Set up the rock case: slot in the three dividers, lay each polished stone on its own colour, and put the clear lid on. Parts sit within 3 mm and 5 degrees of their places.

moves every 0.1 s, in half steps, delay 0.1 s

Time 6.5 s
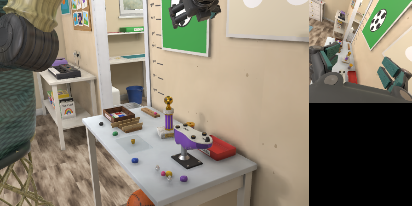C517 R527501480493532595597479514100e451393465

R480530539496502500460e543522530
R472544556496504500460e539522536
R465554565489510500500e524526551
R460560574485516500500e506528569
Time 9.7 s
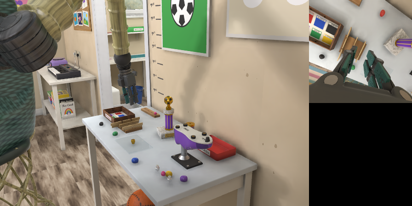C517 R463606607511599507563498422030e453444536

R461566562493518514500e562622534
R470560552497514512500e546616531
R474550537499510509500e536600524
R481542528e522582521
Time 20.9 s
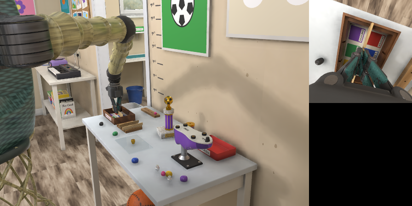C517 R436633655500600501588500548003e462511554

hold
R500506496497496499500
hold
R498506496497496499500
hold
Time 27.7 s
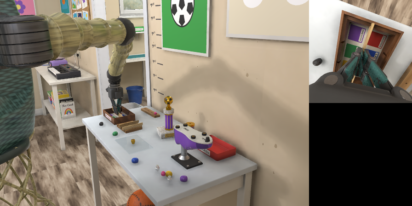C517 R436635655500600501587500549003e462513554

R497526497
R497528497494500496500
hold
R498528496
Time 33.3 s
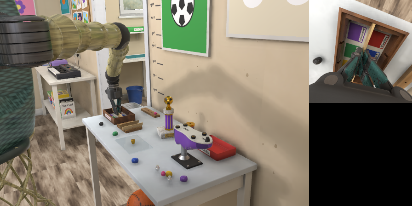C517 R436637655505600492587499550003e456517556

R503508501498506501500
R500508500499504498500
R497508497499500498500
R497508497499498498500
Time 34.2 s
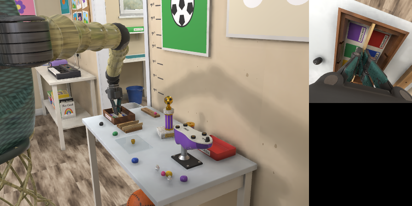C517 R436637655505599491587500549003e455518556

R497516497495500498500
R497518497495500498500
R497518497495500498500
hold
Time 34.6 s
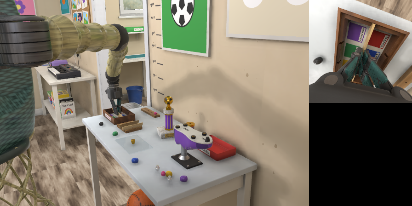C517 R436637655506599490587500549003e454519557

R497518497497500497500
hold
hold
R499512498
R499508498497502499500e474530505
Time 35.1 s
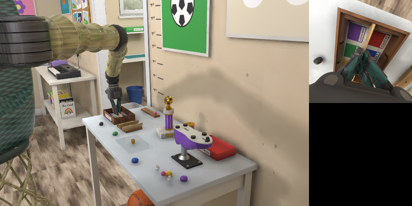C517 R436637655506599489587500549003e453520557

R502508499499504498500
R502508499499506498500
R499508498499502498500
R497508497499498498500
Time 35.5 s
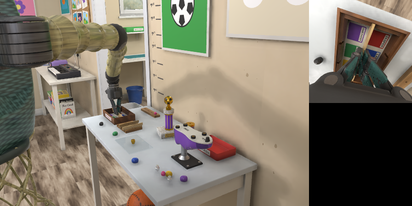C517 R436637655506599488588500548003e453519557

R494508496499494498500
R493508494499492498500
R496508495499496498500
R498508496498502501500
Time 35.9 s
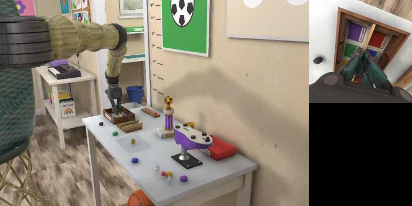C517 R436637655507599489587500550003e453518557

hold
hold
R498510496
R497512497497500497500
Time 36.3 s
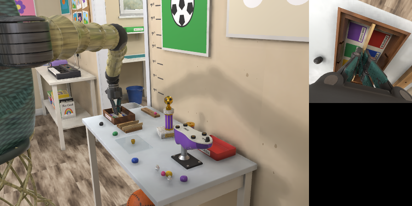C517 R436637655506599488587500549003e453519557

hold
R497514497495500498500
R498516496494500496500
R498518496
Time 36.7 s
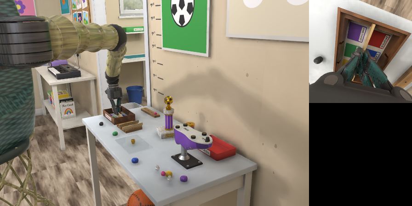C517 R436637655507599487587500549003e452520557

hold
hold
R496512495
R496508495497496499500
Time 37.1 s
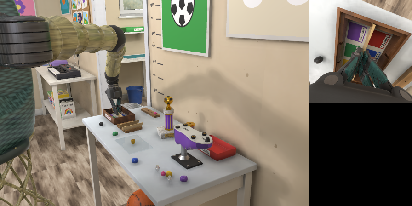C517 R436637655508599486587500549003e451520558

R493508494
R493508494497494499500
R496508495497498499500
R498508496497502499500
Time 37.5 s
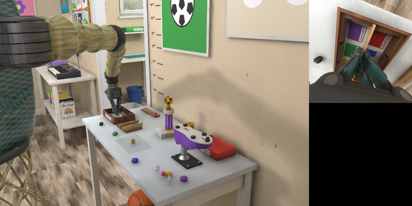C517 R436637655508599486586500550003e451520558

R501508497497506499500
R504508498497508499500
R502508499499504498500
R498508496499500498500
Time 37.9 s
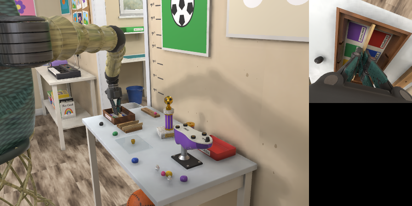C517 R436637655508599485587501549003e450521558

R497508497499498498500
hold
hold
R498510496497500499500
R498512496497500497500
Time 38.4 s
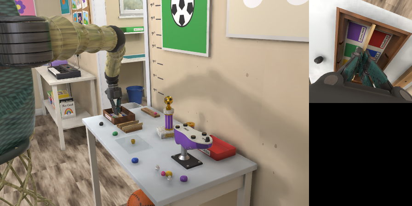C517 R436637655508599486587500549003e450520558

hold
R498514496495500498500
R498514496494500496500
R498516494
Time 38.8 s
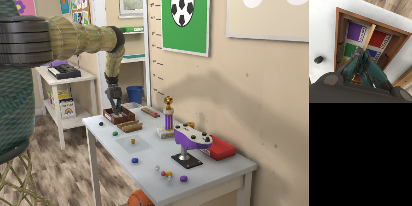C517 R436637655508598484587500549003e449521558

R498516494497500497500
hold
hold
R498510494497500499524
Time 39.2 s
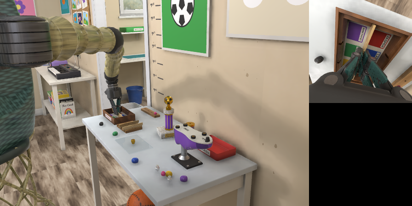C517 R436637655510598483587500549003e448522558

R498504494
R498500496
R497492499
R497486499502500499500
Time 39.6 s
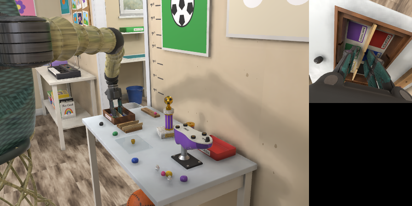C517 R436638655510598482587500549030e448522558

R497480503505500502500
R493472518511500506500
R485470530517500510500
R484474533518500512500
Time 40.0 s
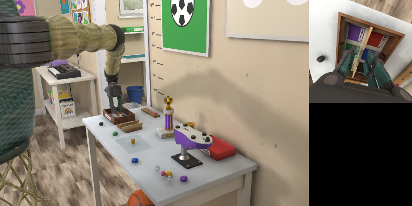C517 R435633657508599487587500549030e450518558

R487480530517500510500
R490486522511500506500
R494490511505500502500
hold
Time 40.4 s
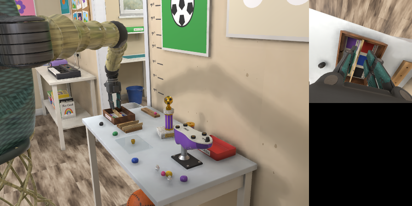C517 R433628664501600498587500549030e453516557

R496498500
hold
hold
hold
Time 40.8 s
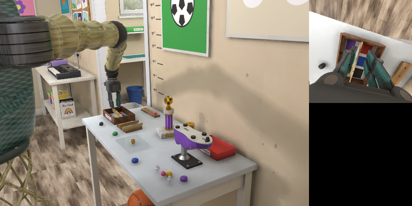C517 R432628665501600499587500549030e453516557

hold
R498500496500500500470
R500502496
R500506496
R498508496
R497510497
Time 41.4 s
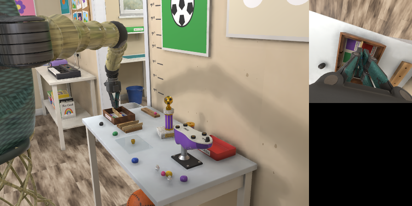C517 R432628665500600499587500549000e453516557

R497510497
R499510498
R499510498
R498510496
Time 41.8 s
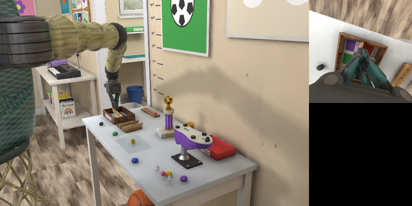C517 R432631665500600499587500549000e452518557

R498516496
R498520496
R498524496
R498530496
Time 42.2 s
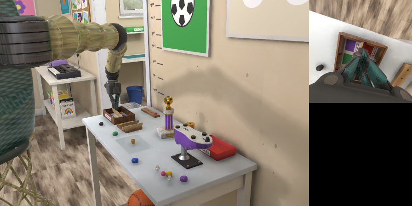C517 R432631665500600500587500549000e453518557

R498534496
R498538496
hold
hold
